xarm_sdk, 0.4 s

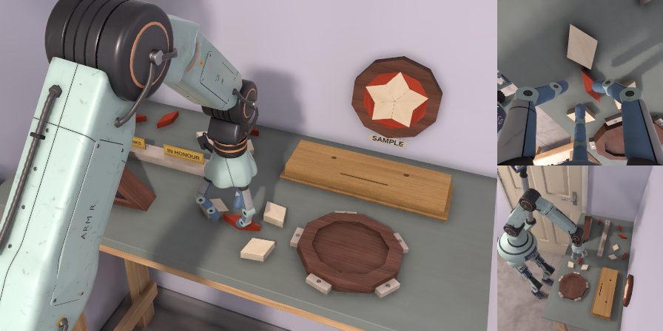R 453 120 925, 1 1 -100, 73 -68 0, 43, tips 0 -29 146, 26 15 147, -26 15 147. Base. Camera -136 -409 1621, 62 51 -59, 64 -77 1
arm.set_servo_cartesian([453.2, 120.2, 925.0, 179.9, -0.6, 46.8])
arm.set_gripper_position(257)
arm.move_thumb(0.0, -29.3, 146.4)
arm.move_index(25.5, 14.9, 146.6)
arm.move_middle(-25.6, 14.9, 146.6)
base.move(0.0, 0.0, 0.0)

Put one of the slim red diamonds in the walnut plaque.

arm.set_servo_cartesian([454.3, 118.9, 920.9, 180.0, -0.1, 45.3])
arm.set_gripper_position(254)
arm.move_thumb(0.0, -29.5, 146.4)
arm.move_index(25.1, 14.7, 146.1)
arm.move_middle(-25.2, 14.7, 146.1)
